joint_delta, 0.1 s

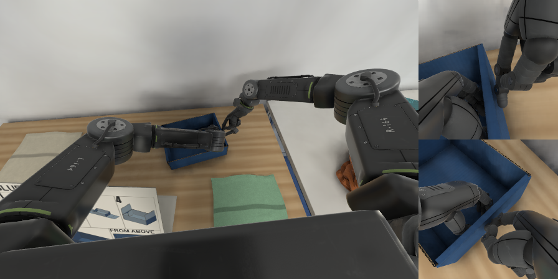R joints 85 33 -117 72 121 -56 8, 498 -143 90, -69 10 -72, 67 46 -58, 0, tips 28 66 79, 26 86 103, 5 34 54, -9 31 50, -18 32 46. L joints 67 5 -109 81 24 -67 134, 520 -91 38, 13 -37 -92, -92 -40 4, 17, tips 10 -30 101, 16 -60 105, 3 -60 104, -10 -64 102, -23 -66 92. Torso joints 773. Base. Head -6 57. Camera 124 -8 649, 53 -5 -84, -10 -99 0

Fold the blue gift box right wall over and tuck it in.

R496497504497505496490500t500499500i508506498m500500500r500500500l500500501 L501488502486509502489509t503509502i501499500m500498501r500499500l500501500 B500500500
